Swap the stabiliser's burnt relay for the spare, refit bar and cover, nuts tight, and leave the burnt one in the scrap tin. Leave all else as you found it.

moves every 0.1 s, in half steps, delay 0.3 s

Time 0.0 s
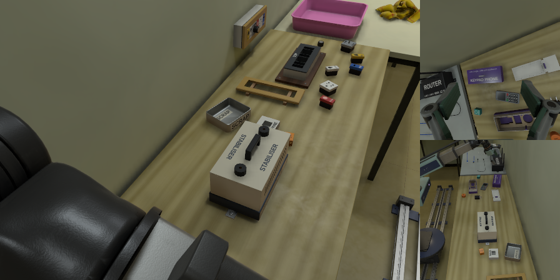C542 R433581282446584503563538568096e485543272

hold
R509502511496508498500
R527504528490522495460
R550506554486534492460
R569508577485540491460
R583510592485542491460
R590512600485542491479
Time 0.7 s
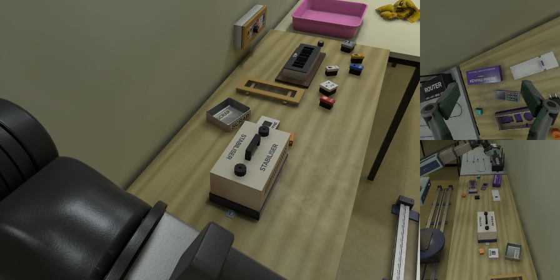C542 R436582285448585504568539562093e486543273

R594512602486542492500
R594512602486542492500
R594512602486544492500
R594512602488544491500
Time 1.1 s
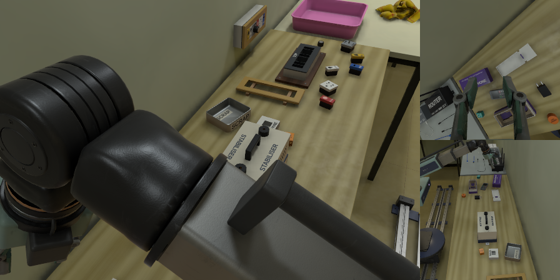C542 R449583300454588508583539540042e494543283

R594514602489544493500
R592518603491544494500
R592524603491544494500
R591528601491544494500
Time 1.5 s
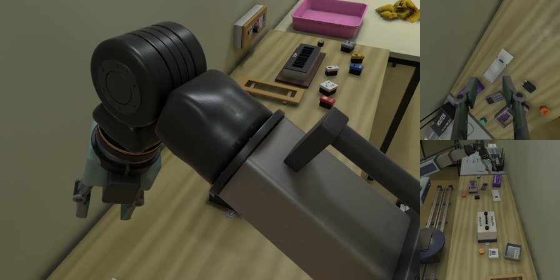C542 R465585317460591511591538515042e505543296

R590532600491544494500
R590534600492546495500
R590536600492546495500
R592538599493546497500
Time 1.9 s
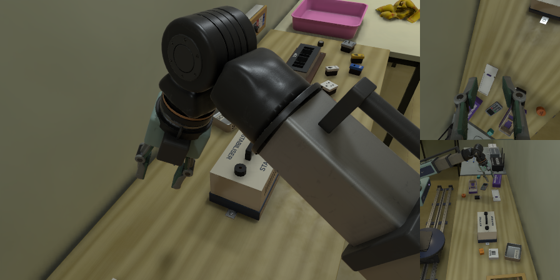C542 R481589335467593515593535489042e515546308

R592538599495544496500
R591538597496544498500
R588536596496546498500
R584536594496546498500
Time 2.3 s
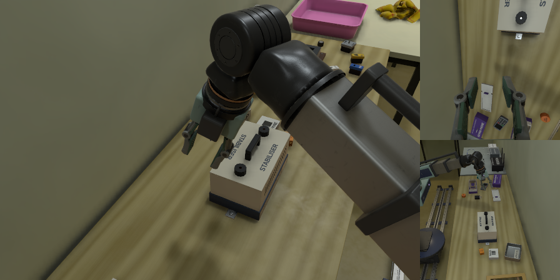C542 R496596352473595519587532463042e525550321

R574530581499546498500
R558524563499546498500
R539516540501536497500
R518508522500522500500
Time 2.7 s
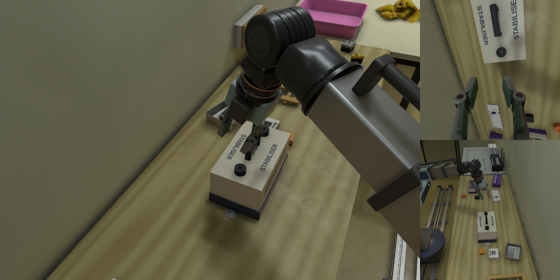C542 R511602368480595522574530440042e534555334

R507502507
R501500502500502500500
hold
hold
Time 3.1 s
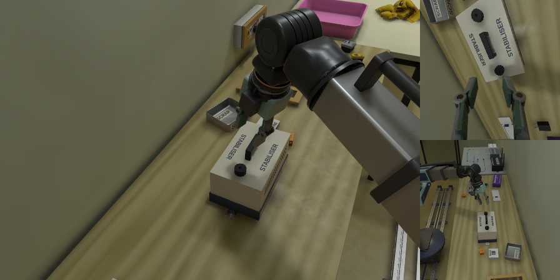C542 R517604375485595526562529427042e538557339

R493518497490506495500
R490540495478514490500
R481570495471520487500
R477588493467522485500
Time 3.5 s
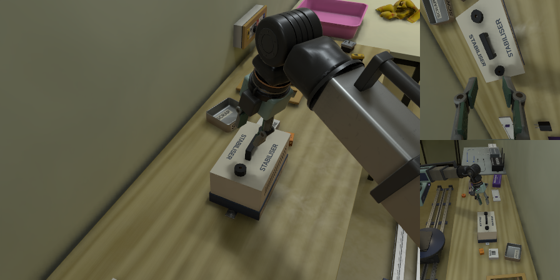C542 R517604375485596525561529427042e538557340

R480594494470520486500
R486588492472518485500
R493570497479514489500
R496548498
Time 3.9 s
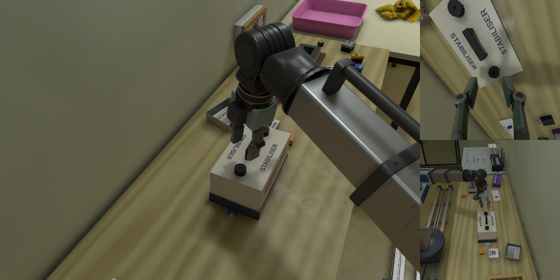C542 R514616374494599511554512417042e531563346

R500532500
R500522500500500500500
hold
R500506500
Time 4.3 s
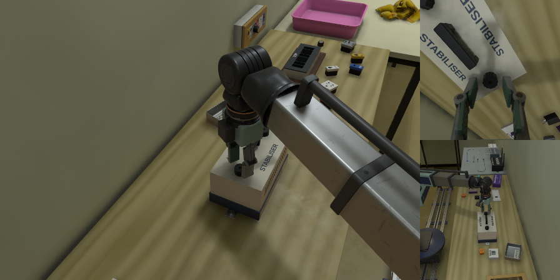C542 R513627373500600500548500412042e526574352

hold
hold
hold
R500498500500502500500
R500498500500516500500
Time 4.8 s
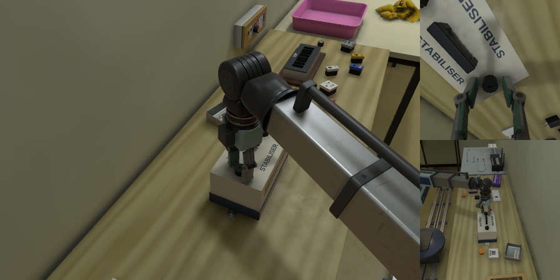C542 R513630373500600500548500413042e526576352

R500500500500528500500
R500500500500526500500
R500500500500516500500
hold
R500500500500502500460
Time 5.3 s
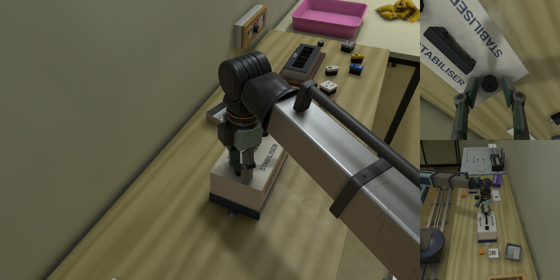C542 R513629373500600500540500408042e526576352

R500500500500500500460
R500500500500500500460
R500500500500500500471
R500500500500492500500
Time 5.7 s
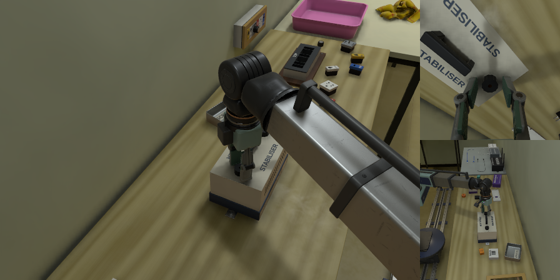C542 R513629373500600500535500407038e526576352

R500500500500458500500
R500500500500418500500
R500498500500388500500
R500498500500374500500
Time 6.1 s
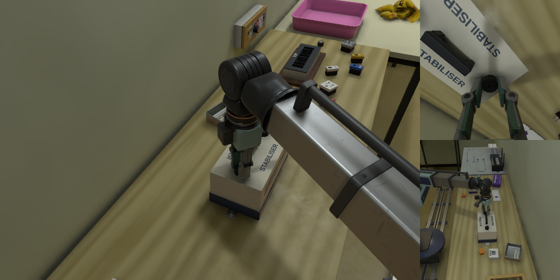C542 R513629373500600500538500407025e526576352

R500498500500372500500
R500496500500372500500
R500496500500372500500
R500496500500378500500
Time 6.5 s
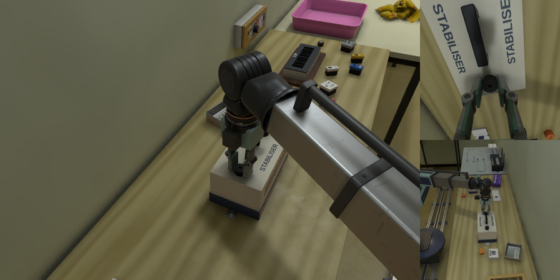C542 R513629373500600500585500447025e526576352

R500496500500412500500
R500496500500452500500
hold
hold
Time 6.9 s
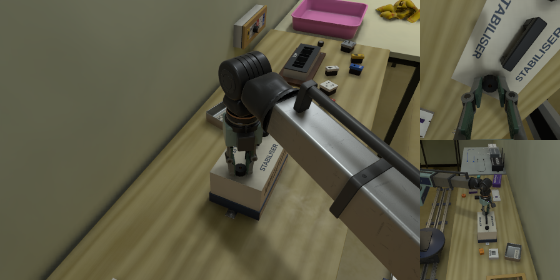C542 R513629373500600500599500516025e526576352

hold
hold
R500496500500504500511
R500496500500514500500
R500496500500552500500
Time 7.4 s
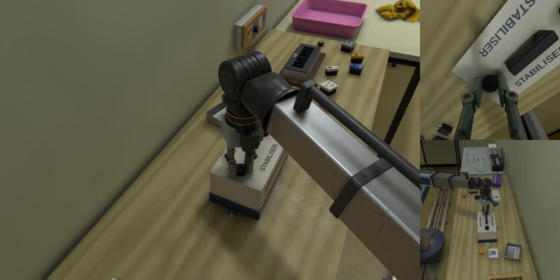C542 R513629373500600500596500529025e526576352

R500500500500592500500
R500502500500624500500
R502502499500636500500
R502500499500640500500
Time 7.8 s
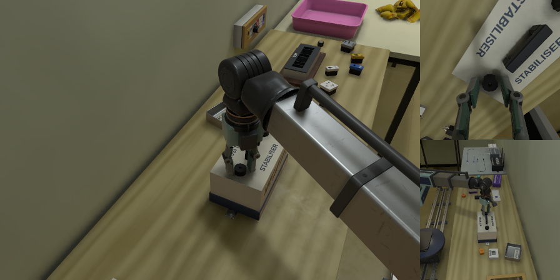C542 R513629373500600500599500514037e526576352

R500500500500640500500
R500500500501640502500
R500500500501640502500
R500500500500642500500
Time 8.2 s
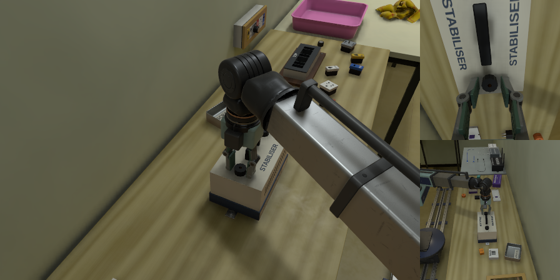C542 R513629373501600500580500440036e526576352

R500500500500642500500
R500502500500640500500
R500502500500640500500
R500500500500640500500
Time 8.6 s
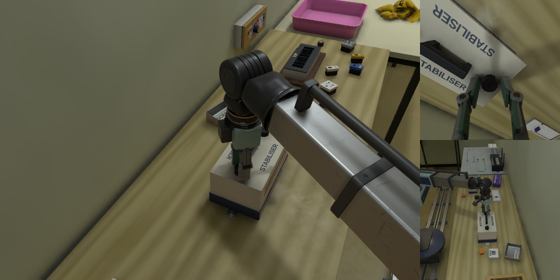C542 R513629373500600500511500401036e526576352

R500500500500640500500
R500500500500640500500
R500500500500640500500
R500500500500642500500
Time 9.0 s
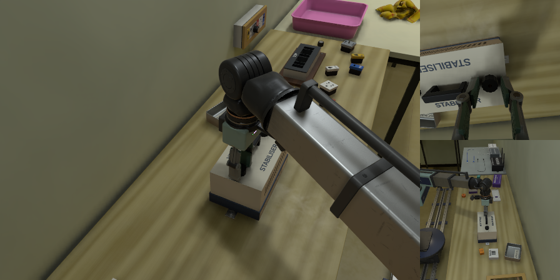C542 R513629373500600500435500424036e526576352

R500500500500642500500
R500500500500640500500
R500502500500640500500
R500502500500640500500
